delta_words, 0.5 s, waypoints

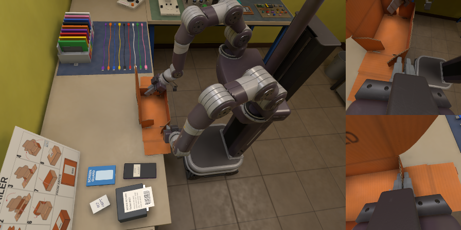R -57 916 759, -67 74 -10, -15 -1 99, 7. L 70 893 517, -17 64 75, 98 7 16, 12. Base. Camera 1709, 8 83 56, 100 -10 0

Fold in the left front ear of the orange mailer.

R right 1 down 1 ccw 1 close 7 L left 3 down 1 away 52 tipaway 0 open 36 B500500500
